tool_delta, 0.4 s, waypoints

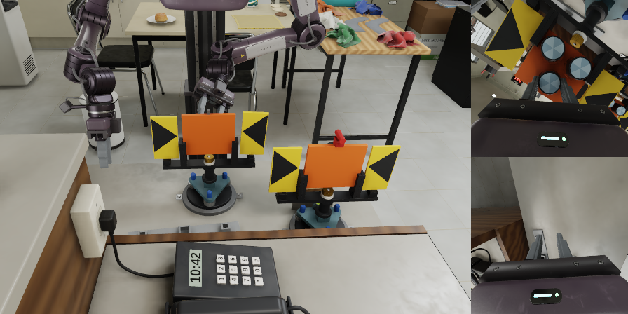R -326 593 795, 2 94 -34, -8 34 94, 28. L -58 512 885, -10 30 -95, 86 50 6, 42. Base. Camera 764, 2 58 81, 100 -3 0

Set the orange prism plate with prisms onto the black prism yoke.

R500500500 L500500500500501500512 B500500500
